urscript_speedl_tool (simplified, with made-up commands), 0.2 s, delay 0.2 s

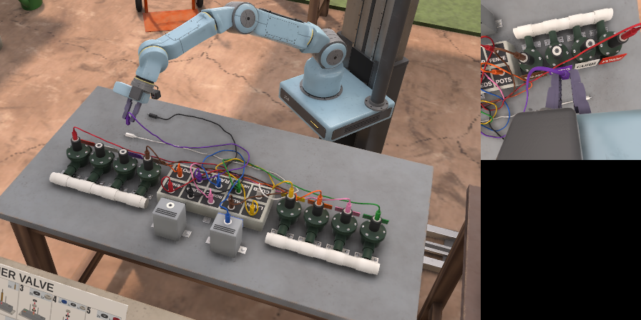R -294 1077 1290, -34 77 -54, -92 -16 35, 13. Base. Camera 1268, 2 69 72, 100 -3 0

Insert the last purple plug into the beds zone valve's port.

speedl(in_tool([0.017, -0.025, 0.130, 0.01, 0.15, 0.26]), a=5)
rq_move(254)
set_base([0.000, 0.000, 0.00])
